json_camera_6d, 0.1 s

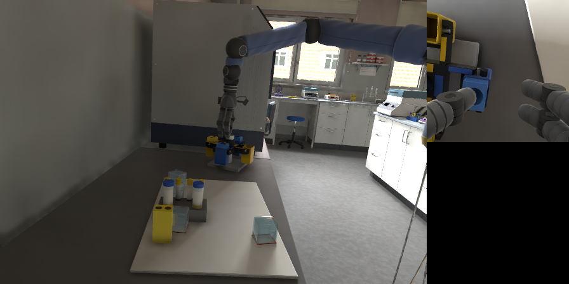R 59 -43 1332, -7 97 23, -32 20 -93, 49, tips 0 -37 177, 15 35 178, -15 35 178. Base. Camera 463, 7 -97 -24
{"arm": {"position": [0.059, -0.043, 1.332], "rotation": [0.944, 0.141, -0.298, -0.322, 0.198, -0.926], "gripper": 0.049, "thumb": [0.000, -0.037, 0.177], "index": [0.015, 0.035, 0.178], "middle": [-0.015, 0.035, 0.178]}, "base": [0.000, 0.000, 0.000]}

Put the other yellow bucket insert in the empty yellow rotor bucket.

{"arm": {"position": [0.040, -0.029, 1.274], "rotation": [0.957, 0.138, -0.256, -0.280, 0.198, -0.939], "gripper": 0.049, "thumb": [0.000, -0.037, 0.176], "index": [0.015, 0.035, 0.178], "middle": [-0.015, 0.035, 0.178]}, "base": [0.000, 0.000, 0.000]}
